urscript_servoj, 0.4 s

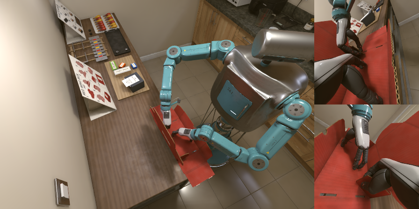R joints 81 40 -100 92 85 -35 -9, 505 -113 921, 0 1 -100, 50 87 1, 0, tips 15 40 123, 21 53 125, 5 52 124. L joints 42 19 -57 99 38 -65 7, 450 -6 895, 2 -2 -100, -60 80 -3, 96, tips 16 10 123, 21 -106 124, 2 -108 125. Torso joints 366. Base. Camera 791 285 1897, -26 -49 -83, -88 48 -1
servoj([1.4205, 0.6943, -1.7387, 1.6009, 1.4776, -0.6144, -0.1603]) # right
rq_move(255) # right
set_thumb([0.015, 0.040, 0.123]) # right
set_index([0.021, 0.053, 0.125]) # right
set_middle([0.005, 0.052, 0.124]) # right
servoj([0.7349, 0.3327, -0.9929, 1.7330, 0.6590, -1.1408, 0.1152]) # left
rq_move(0) # left
set_thumb([0.016, 0.010, 0.123]) # left
set_index([0.021, -0.106, 0.124]) # left
set_middle([0.002, -0.108, 0.125]) # left
set_torso([0.366])
set_base([0.000, 0.000, 0.0000])

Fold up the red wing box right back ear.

servoj([1.3618, 0.6676, -1.7478, 1.5374, 1.4667, -0.5767, -0.1896]) # right
set_thumb([0.019, 0.056, 0.117]) # right
set_index([0.020, 0.045, 0.122]) # right
set_middle([0.005, 0.046, 0.121]) # right
servoj([0.7333, 0.3267, -1.0009, 1.6946, 0.6636, -1.1349, 0.1015]) # left
set_thumb([0.013, 0.006, 0.124]) # left
set_middle([0.002, -0.109, 0.126]) # left
set_torso([0.365])
set_base([0.000, 0.000, -0.0002])
